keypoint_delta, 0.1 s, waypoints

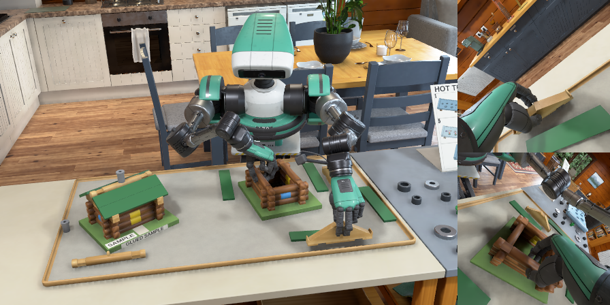R 70 721 1351, 0 100 -1, 95 0 30, 18, tips 14 30 124, 24 62 125, 6 62 125, -10 43 56, -22 42 51. L 261 743 1093, 1 100 0, -10 0 99, 14, tips 15 -33 124, 23 -62 125, 6 -62 125, -10 -40 60, -21 -40 55. Base. Camera 1627, -2 42 91, 100 4 0

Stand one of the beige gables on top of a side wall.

R499492499497501501506501503t500498500i501502500m500502500r500500500l500500500 L485468526501499487498499515t502482494i499509497m500509496r500499498l500500499 B500500500
